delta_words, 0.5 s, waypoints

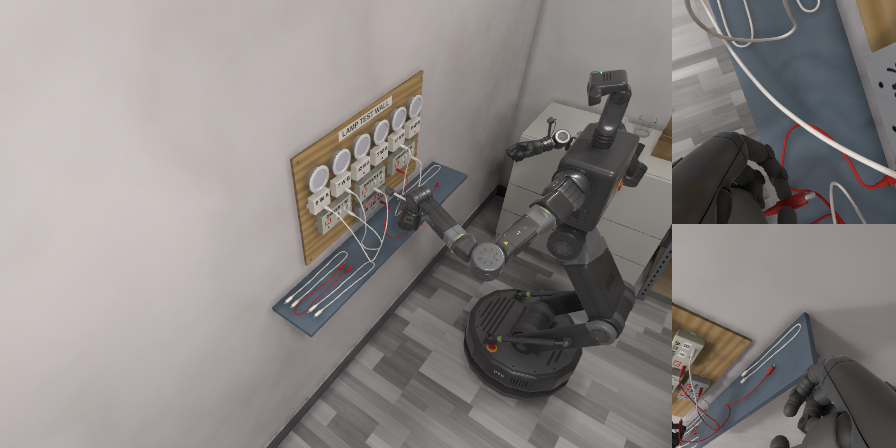R 705 1138 1620, -70 6 -72, -66 33 67, 9, tips 18 30 107, 18 64 108, 7 43 74, -10 41 66, -22 39 60. L 206 1155 1283, 16 53 83, 38 -81 44, 0, tips 18 -34 107, 21 -54 109, 7 -45 62, -10 -44 56, -22 -42 51. Base. Camera 2149, -3 68 73, 100 5 0

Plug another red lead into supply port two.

R left 1 away 1 close 1t500501499i500500500m500500499r500500499l500500500 L left 67 down 5 away 46 tipaway 1 ccw 1 close 1t503485491i501514491m500500499r500500500l500500500 B500500500
